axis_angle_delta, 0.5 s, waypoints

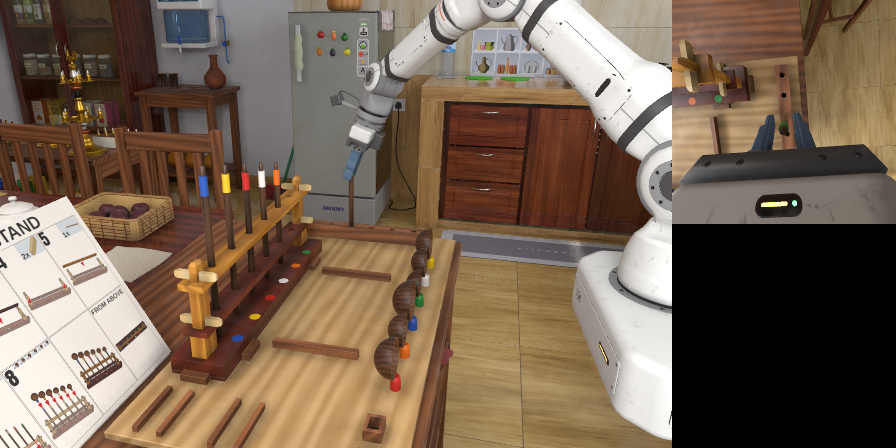R 596 -471 175, 34 -3 -94, -10 -100 0, 26. Base. Camera 393 785 542, 17 -92 -36, -98 -18 -1

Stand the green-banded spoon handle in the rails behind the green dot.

position: 0.1 0.0 -0.5; rotation: 0.40 0.59 0.70 0.7; gripper: 0.0
base: 0.0 0.0 0.0
